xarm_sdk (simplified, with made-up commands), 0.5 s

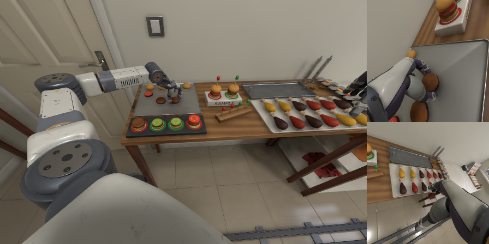R 613 -147 264, 0 0 -100, 100 0 0, 96, tips 15 -12 123, 21 106 124, 4 106 125, -13 107 122, -28 104 102. L 565 462 20, 0 0 -100, -100 6 0, 54, tips 15 -11 124, 24 -79 126, 6 -81 125, -10 -40 66, -22 -39 59. Base. Head 38 47. Camera 113 49 473, 54 42 -73, 61 -79 0
right.set_servo_cartesian([613.2, -146.7, 264.0, 180.0, 0.0, 90.0])
right.set_gripper_position(850)
right.move_thumb(14.9, -12.0, 123.1)
right.move_index(21.1, 105.6, 124.2)
right.move_middle(3.9, 106.3, 125.3)
right.move_ring(-12.5, 106.7, 121.6)
right.move_little(-28.1, 104.4, 102.2)
left.set_servo_cartesian([565.1, 461.5, 19.8, -179.9, 0.1, -93.6])
left.set_gripper_position(482)
left.move_thumb(15.0, -10.8, 124.4)
left.move_index(24.1, -79.3, 125.6)
left.move_middle(6.4, -81.3, 125.4)
left.move_ring(-9.7, -39.8, 65.6)
left.move_little(-21.5, -39.1, 59.4)
base.move(0.0, 0.0, 0.0)
head.move(37.7, 46.9)

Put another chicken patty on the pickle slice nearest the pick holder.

left.set_servo_cartesian([546.6, 444.8, 44.6, -179.9, 0.1, -93.6])
left.set_gripper_position(320)
left.move_thumb(15.0, -18.5, 124.3)
left.move_index(23.6, -76.6, 124.6)
left.move_middle(6.4, -76.4, 124.5)
left.move_ring(-9.7, -39.7, 60.9)
left.move_little(-21.0, -39.1, 55.4)
